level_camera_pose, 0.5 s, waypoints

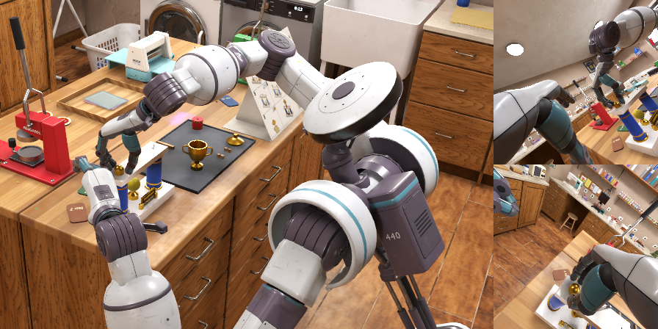R -258 899 1483, 0 100 2, -95 0 33, 32, tips 21 32 153, 34 84 155, 9 85 154. L -285 858 1271, -38 66 65, 33 76 -57, 119, tips 21 14 152, 30 -130 154, 6 -130 154. Base. Camera 1081, 4 51 86, 100 -8 0
R436725621500600502405500533032t500500500i500500500m500500500 L429715568462566565533576443119t500500500i500500500m500500500 B500500500

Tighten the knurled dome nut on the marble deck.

R436725621500600500415500447032i500501500 L429715568462566565533575443119
